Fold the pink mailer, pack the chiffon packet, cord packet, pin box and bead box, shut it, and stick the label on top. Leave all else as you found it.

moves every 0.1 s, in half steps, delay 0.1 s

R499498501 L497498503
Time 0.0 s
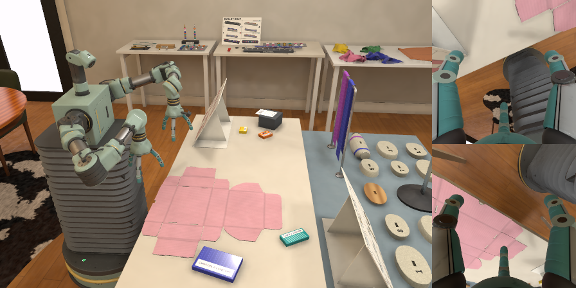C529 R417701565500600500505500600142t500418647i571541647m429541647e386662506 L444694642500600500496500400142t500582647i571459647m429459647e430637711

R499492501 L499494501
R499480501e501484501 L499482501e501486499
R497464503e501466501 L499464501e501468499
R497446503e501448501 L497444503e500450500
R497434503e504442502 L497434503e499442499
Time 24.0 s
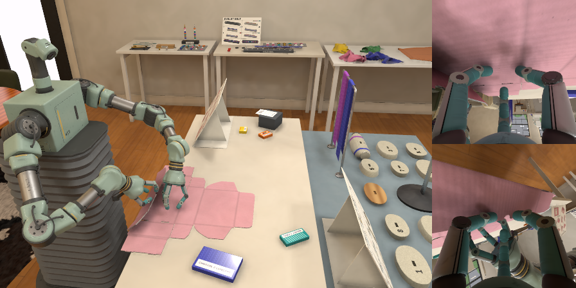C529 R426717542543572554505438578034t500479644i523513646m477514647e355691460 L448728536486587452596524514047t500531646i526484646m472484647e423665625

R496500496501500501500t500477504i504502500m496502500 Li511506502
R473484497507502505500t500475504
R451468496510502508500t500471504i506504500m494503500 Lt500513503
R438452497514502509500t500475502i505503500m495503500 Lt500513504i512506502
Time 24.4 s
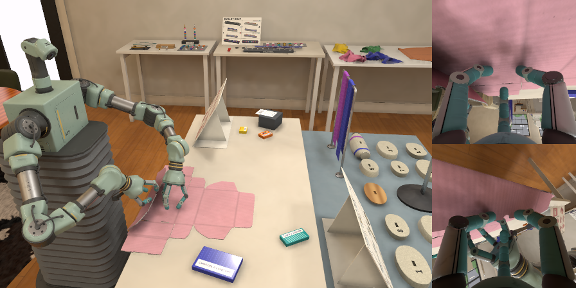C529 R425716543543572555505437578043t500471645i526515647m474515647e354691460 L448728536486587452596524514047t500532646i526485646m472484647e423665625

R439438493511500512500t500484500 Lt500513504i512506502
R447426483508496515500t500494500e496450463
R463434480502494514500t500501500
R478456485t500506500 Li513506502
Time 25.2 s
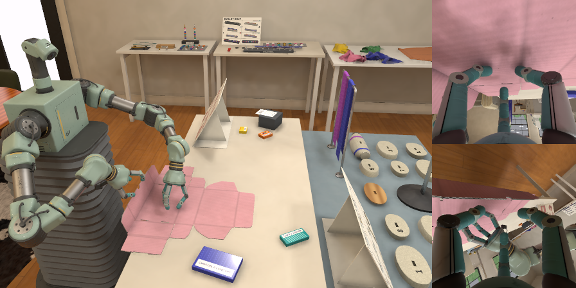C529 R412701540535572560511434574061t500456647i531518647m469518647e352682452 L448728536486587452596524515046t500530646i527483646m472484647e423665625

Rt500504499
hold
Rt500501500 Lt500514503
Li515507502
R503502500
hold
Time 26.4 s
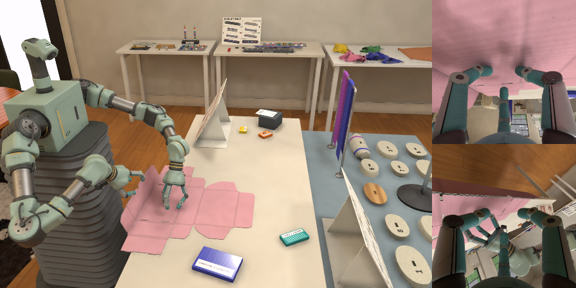C529 R412702539534572560510434574056t500464647i531518647m469518647e351682452 L448728536486587452596524515047t500531646i527484646m472484647e423665625

R514488498490472492500i504502500 L497498503i517507502
R519486497486462491500 L497478503
R519484497485458489500 L500462506t500510502
R516486499485458489500 L500452508496502496500t500501500i513504500
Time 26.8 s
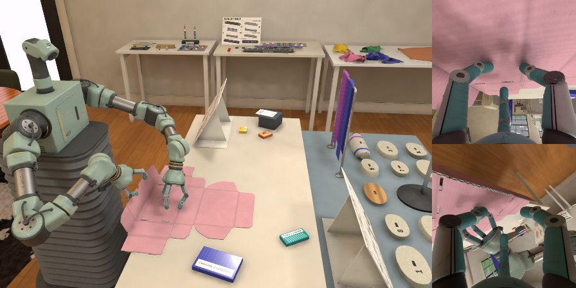C529 R415701538528574561496437578065t500459647i535520647m465520647e355679452 L448726536485587453596525515057t500541649i535490648m472484647e423664625

R514486501484458488500 L497448511492506491500t500492499i500499500
R514490501484458488500 L498454518488508484500t500490498i490496499
R516492499484458488500t500497500i503502500m497502500 L503462527487510480500i488495499
R517496501485458489500 L510470537485512478500t500496499i490495499
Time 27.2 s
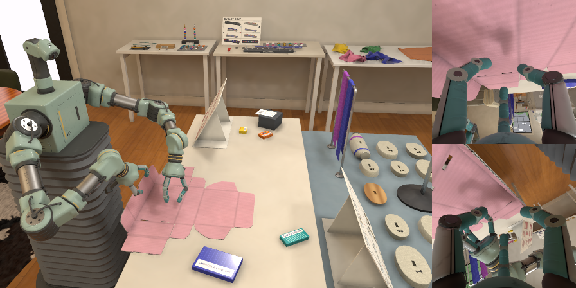C529 R417699538518578560472446579065t500459647i535520647m465520647e362674452 L448718538488585449597520511053t500534647i536489648m472484647e425661630

R518498502485456489500 L515474549484514477500i494496499
R518500502488456490500 L519476559484514477500
R518502502488456490500 L519476569484512477500
R518504505489456488500 L522478575484512477500
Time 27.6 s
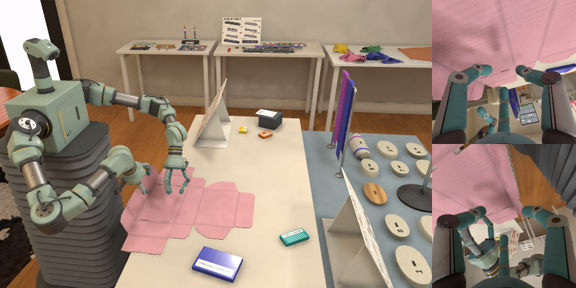C529 R420699538508582557449454573071t500456647i538522647m463522647e369670454 L451714546496582443600507502048t500532647i528484647m472484647e424660642

R520508507489456488500 L525480580485512478500
R521512508489456488500 L526482582485512478500
R519514509489456488500 L527484583485512478500
R519516509489458488500 L524488583485512478500
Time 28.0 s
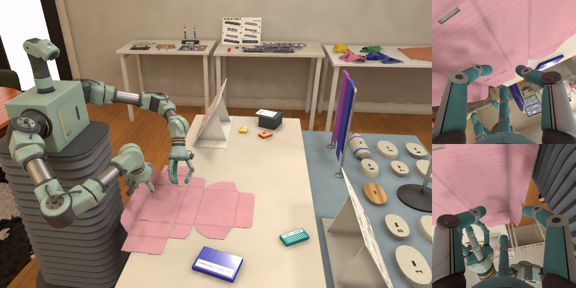C529 R424701539499585552429463559071t500456646i538522647m462522647e376666458 L455711559502577436600493495048t500532647i528484647m472484647e421661657

R518516511489458488500 L527490583485512478500
R516518512488456487500 L526492582485512478500
R515520513488456487500 L527492581484512477500t500496500i496502500m503502500
R512522513489456488500 L525494578484512477500t500495498i494503498m506503498
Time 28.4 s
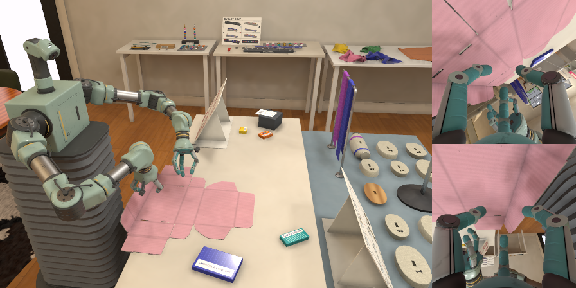C529 R427704540492589546413471541071t500456647i538522647m462522647e383663462 L460709572507570429597480489048t500532647i528484647m473484647e416663670

R511522512489458488500 L524496573484512477500t500497500i497501500m503502500
R506530513491462490500 L521498565484512477500t500495498i495503498m506503498
R502542517492468491500 L520502560484514477500t500491497i489507496m511506496
R496566522495478494500 L520502558484514477500t500501501i501500501m499499501
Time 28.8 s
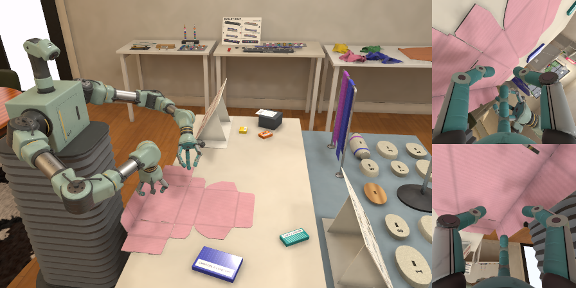C529 R429709542488592538404479520071t500456647i538522647m462522647e389661467 L465709585511562422593465485035t500526645i522487645m479488645e409666679

R492582524 L521502556484512477500
R489584518 L520504555484512477500
R488572511 L521506556486512475500
R491556505 L520508558486512475500
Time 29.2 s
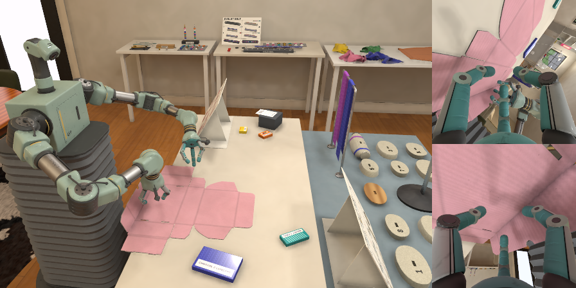C529 R428723546487593535403481513071t500456647i538522647m462522647e390666471 L469709594513553416586452482038t500528647i523487647m477486647e404670684

R491542502 L519508553485512478500m499500500
R492526500498500489500 L514512533491508484500
R489520499497500479500 L507514510495506491500
R486520499496502471500 L503516492
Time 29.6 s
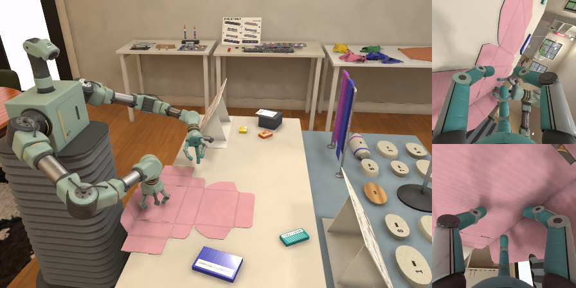C529 R427728546490593534402485513071t500457646i537523645m462522647e389670472 L472711602513545412578440481040t500528647i524486647m476486647e401674685

R487518501499502469500t500498501i502498503 L501516486
R487518501497502467500 L502516485
R489518502499500469500i503497503 L501518483
R491518502500500479500i504497503 L504520472
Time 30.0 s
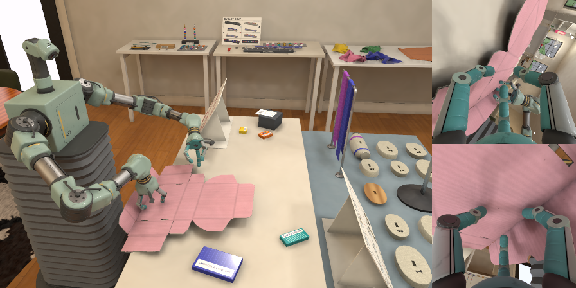C529 R426728546508595531401504513070t500457647i536523645m462522647e385671469 L472714600513545412577440480040t500528647i524486647m476486647e402676682

R496518501t500497500i505497503 L505522461
R499518501503502497500 L506522454
R501518501504502499500i506498503 L506522454
Rt500498501 L506520459
